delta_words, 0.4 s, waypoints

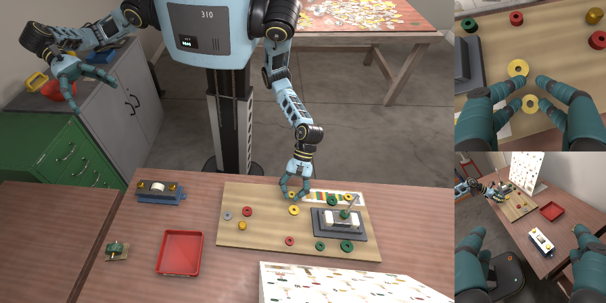R -415 391 569, 67 55 -50, -66 12 -74, 112, tips 19 -66 131, 19 66 131, -19 66 131, -19 -66 131. L 185 729 405, -23 79 -57, -93 0 37, 11, tips 19 14 129, 19 -13 129, -19 -19 130, -19 19 131. Base. Camera 775, -4 76 64, 100 6 0

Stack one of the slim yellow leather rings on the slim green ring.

R right 0 L right 62 up 144 near 52 ccw 12 close 1t500500500i500500500m500507498r500493498 B500500500
